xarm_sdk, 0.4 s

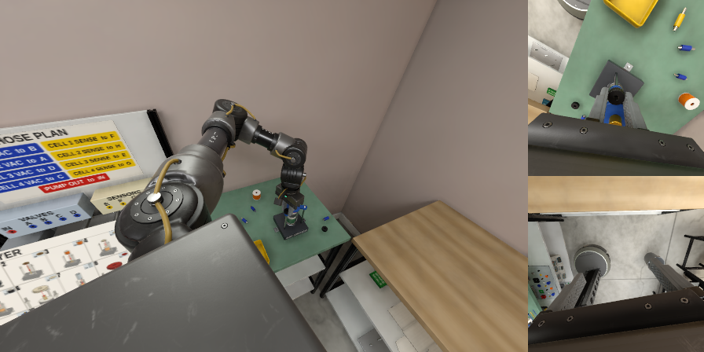R 422 -471 1320, 0 0 -100, 0 -100 0, 110. L 446 411 1029, 0 0 -100, -11 99 0, 26. Head 56 41. Camera 98 71 1635, 42 63 -65, 83 -56 0
right.set_servo_cartesian([421.8, -471.3, 1320.3, 180.0, 0.0, 0.0])
right.set_gripper_position(850)
left.set_servo_cartesian([445.7, 410.8, 1029.0, -179.8, -0.1, -173.5])
left.set_gripper_position(204)
head.move(56.1, 40.8)

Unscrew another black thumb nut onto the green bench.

right.set_servo_cartesian([421.5, -472.0, 1319.8, 180.0, 0.0, -0.1])
left.set_servo_cartesian([445.3, 410.0, 1028.9, -180.3, -0.2, -116.2])
left.set_gripper_position(0)
